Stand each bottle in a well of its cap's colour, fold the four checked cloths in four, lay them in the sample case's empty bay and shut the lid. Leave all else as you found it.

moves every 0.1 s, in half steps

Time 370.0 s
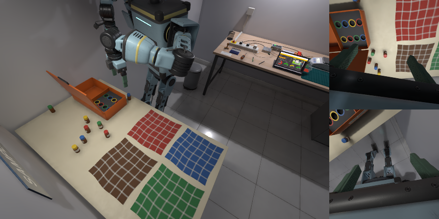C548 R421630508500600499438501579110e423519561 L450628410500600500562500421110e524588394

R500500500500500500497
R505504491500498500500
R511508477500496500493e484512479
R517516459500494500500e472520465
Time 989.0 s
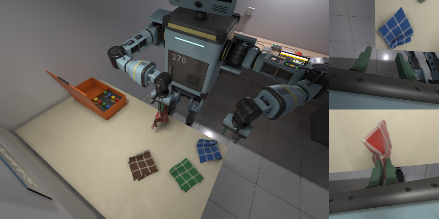C548 R505670398500600500411500545008e443613443 L589659345505600505427500568054e657589368

R479488508500506500500
R484490507500504500500
hold
hold
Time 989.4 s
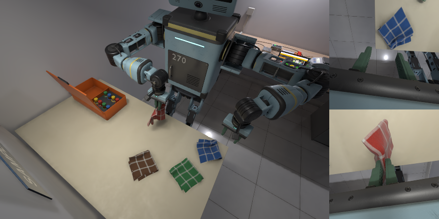C548 R502668399500600500413500549008e440612446 L589659345505600505427500568054e657589368

hold
hold
hold
hold
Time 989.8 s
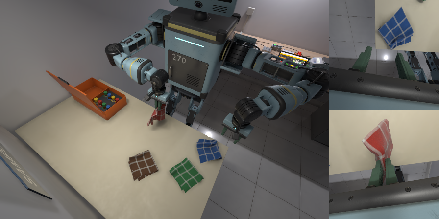C548 R502668399500600500413500549008e440612446 L589659345505600505427500568054e657589368

hold
hold
hold
hold
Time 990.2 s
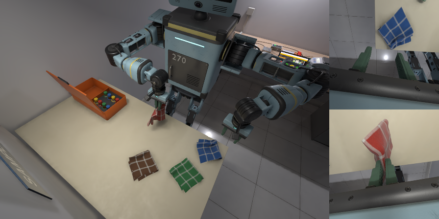C548 R502668399500600500413500549008e440612446 L589659345505600505427500568054e657589368

hold
hold
hold
R485494505500506500500
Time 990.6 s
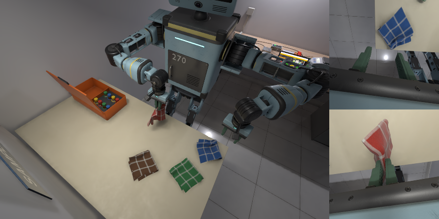C548 R501668399500600500413500549008e440612446 L589659345505600505427500568054e657589368

R469486510500512500500
R451478516500518500500
R440474523502524501500
R433470528502528501500
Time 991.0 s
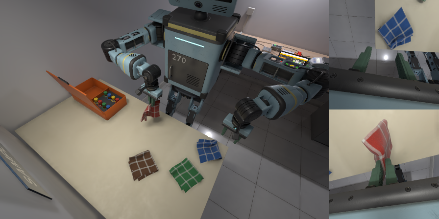C548 R490663403500600500421500562008e434609453 L589659345505600505427500568054e657589368

R430470528500530500500
R429472530500530500500
R427474534502528501500e462478564
R428478536502528501500e465478568
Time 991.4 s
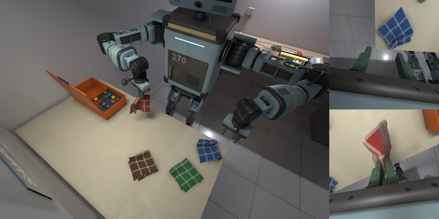C548 R474657410500600500437500577008e425606466 L589659345505600505427500568054e657589368

R429480537500530500500
R432486541500530500500
R431490543502530501500
R431492546502528501500
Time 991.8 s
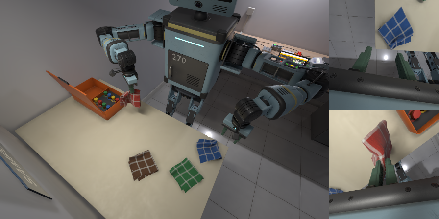C548 R459654419500600500456500590008e419603482 L589659345505600505427500568054e657589368

R431494546500528500500
R432494548500526500500
R434494549500526500500
R434494549502526501500
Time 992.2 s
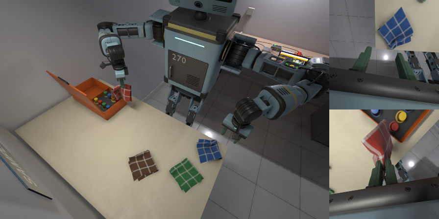C548 R444653430501600500475500597008e416602500 L589659345505600505427500568054e657589368

R434496549502526501500
R436498550500526500500e504486572
R435498552500526500500
R436496553501528503500
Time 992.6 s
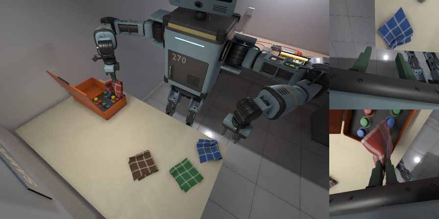C548 R430652441501600500494500600008e417600515 L589659345505600505427500568054e657589368

R436498553502528501500
R438500554500526500500
R440500555500526500500
R446502561502524501500
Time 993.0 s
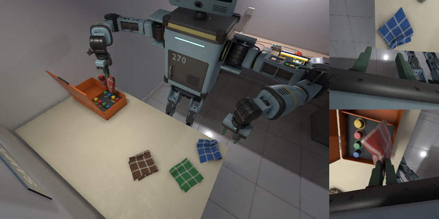C548 R417652453501600500515500599008e420598528 L589659345505600505427500568054e657589368

R452504567502524501500
R455504569499522502500
R458504571499522502500
R462506573500522500500
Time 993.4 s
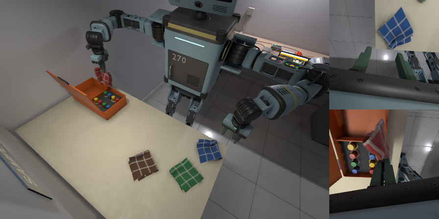C548 R407653468500600500532500595004e426596541 L589659345505600505427500568054e657589368

R464508574500524500500
R464512574502526501500
R466518573502526501490
R472534560500520500500e523500532
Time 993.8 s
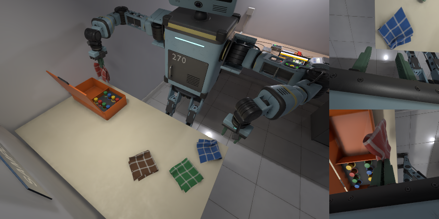C548 R399656484500600500548500587004e432594552 L589659345505600505427500568054e657589368

R476550549500514500500
R481552533500508500500
R488550525500506500500
R492536514500504500500
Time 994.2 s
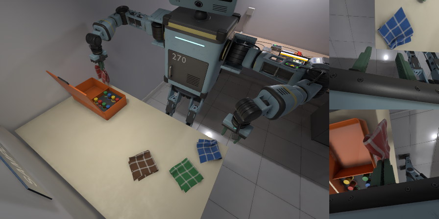C548 R396667491500600500554500584004e435594555 L589659345505600505427500568054e657589368

R497526510500504500500
R498512503
R499504502
hold
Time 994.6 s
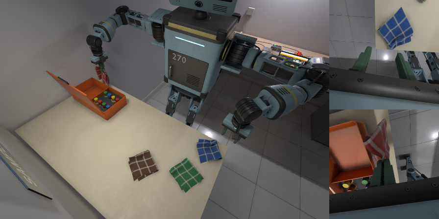C548 R395670491500600500555500584004e435594555 L589659345505600505427500568054e657589368

hold
hold
hold
hold
R497502494
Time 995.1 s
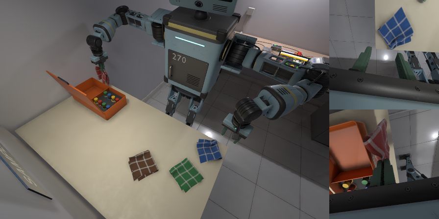C548 R395670491500600500555500584004e435594555 L589659345505600505427500568054e657589368

R492506486503500499500
R485510477505500499500
R480514472506500497500
R477514468505500496500
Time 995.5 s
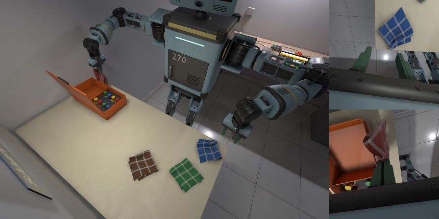C548 R392672486502600504554496584004e430596549 L589659345505600505427501568054e657589368

R478514466505500496500
R478516466506500497500
R478516466506500497500
R478516466
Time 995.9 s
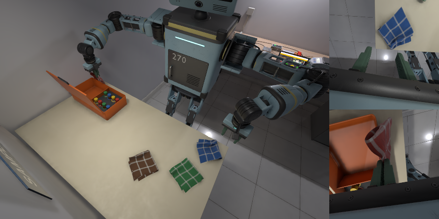C548 R387676479505600508554491584004e424599538 L589659345505600505427501568054e657589368

R478516466503502499500
R478516466
R476516465499500502500
R476518465
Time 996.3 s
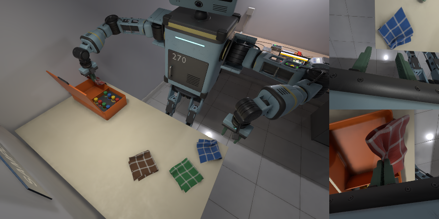C548 R382679471505600508554490583004e421602529 L589659345505600505427501568054e657589368

R477518463496500502500
R477518463
R478520466498500503500
R478522466494500506500
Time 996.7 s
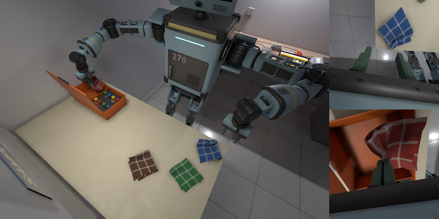C548 R377684464504600506555493584004e419605521 L589659345505600505427501568054e657589368

R478524466491500507500
R477524468489500507500
R478526466489500507500
R481530470489500507500
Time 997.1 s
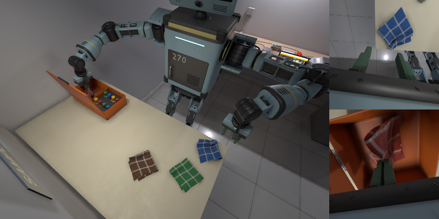C548 R372689456499600498555502584004e418608515 L589659345505600505427501568054e657589368

R483534474489500507500e497510485
R486538480489500507500e498510487
R490538485491500507500
R492530490492500505500
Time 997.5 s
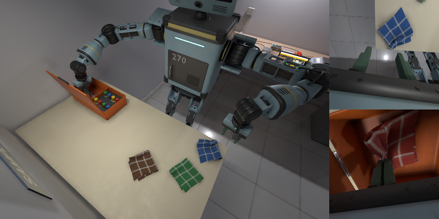C548 R370697452494599491554511583004e418611512 L589659345505600505427501568054e657589368

R498530496
R499522495496500502500
R499516497
hold
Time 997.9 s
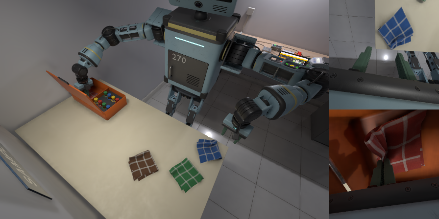C548 R369701452493599489554513583004e418613511 L589659345505600505427500568054e657589368

hold
R500500500
hold
R500502500500500500522
hold
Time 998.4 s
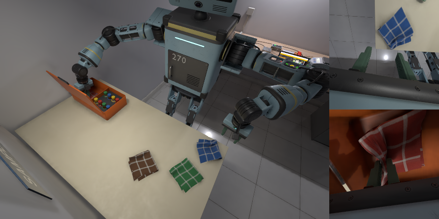C548 R369702452493599489554513583020e418614511 L589659345505600505427500568054e657589368

R500500500
hold
R498498499497500501500
R495498492494500503500
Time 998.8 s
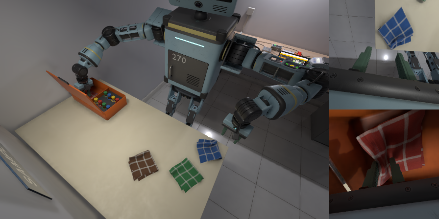C548 R369701451492599488554515583026e418614511 L589659345505600505427500568054e657589368

R490494485490500506500
R494478487492500505500
R497460494496500502504
R500446500500500500500
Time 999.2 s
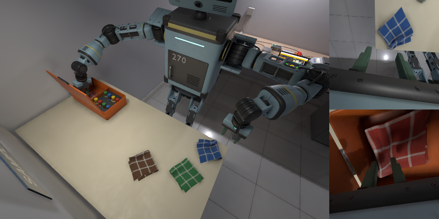C548 R368695449489598483553520582030e418612513 L589659345505600505427500568054e657589368

R504440505504500498505 L500500500
R512440507506498497500
R519442507506494497504
R527444505506494497500
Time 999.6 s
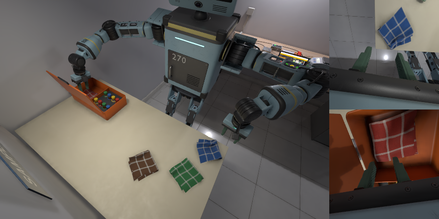C548 R371682451492599487551515584038e418607518 L589659345505600505427500568054e657589368

R535446504508494495505
R538450502508492495500
R542454499508490495500
R547456495508486495500
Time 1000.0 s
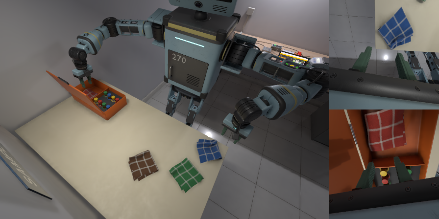C548 R379673451495599491547510588043e419603522 L589659345505600505427500568054e657589368

R549460492508482495504
R551466488506482497500e499484502
R553470485506482497500
R554474483505482496500
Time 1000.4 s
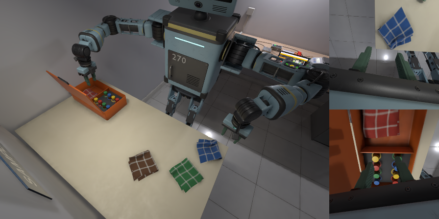C548 R391664448498600497533504594047e419600522 L589659345505600505427500568054e657589368

R552478482505484496500
R545486482505488499500
R537490485504490498503
R528492488504492498500
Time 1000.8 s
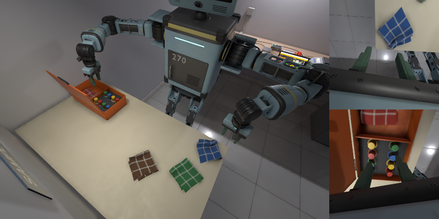C548 R401661445500600500524500597050e418600520 L589659345505600505427500568054e657589368

R520494493
R512498495500498500500
hold
hold
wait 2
